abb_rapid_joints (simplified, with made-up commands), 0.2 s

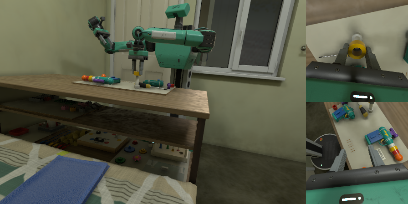R joints 67 67 -46 101 123 -88 -52, 542 -319 1035, 0 71 -70, 100 -2 -2, 54. L joints 87 18 -88 78 87 -91 55, 659 40 862, -1 0 -100, -10 -99 0, 41. Torso joints 531. Camera 1447 623 921, -84 -49 -23, -52 85 8
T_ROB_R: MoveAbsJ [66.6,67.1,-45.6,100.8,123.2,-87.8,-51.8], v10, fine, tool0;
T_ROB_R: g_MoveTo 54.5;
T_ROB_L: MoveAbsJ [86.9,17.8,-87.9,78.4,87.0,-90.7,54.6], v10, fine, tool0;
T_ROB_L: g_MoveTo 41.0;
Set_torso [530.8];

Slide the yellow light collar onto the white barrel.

T_ROB_L: MoveAbsJ [85.2,17.7,-88.4,77.9,85.6,-89.4,54.3], v150, fine, tool0;
T_ROB_L: g_MoveTo 36.1;
